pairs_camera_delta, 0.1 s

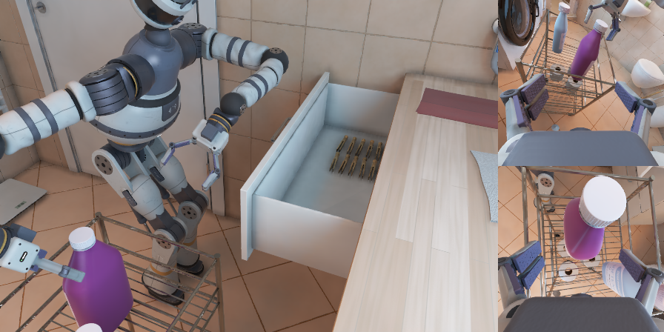R -382 209 808, 38 47 80, 86 12 -49, 120. L -161 22 990, -51 80 -32, -85 -51 10, 110. Camera 739, 0 -82 -58

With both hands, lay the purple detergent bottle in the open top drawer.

R: position x=+10 y=+6 z=-5 rotation rx=+3.0 ry=-1.2 rz=+0.1 | L: position x=-36 y=+32 z=-13 rotation rx=-10.5 ry=+2.0 rz=+0.1
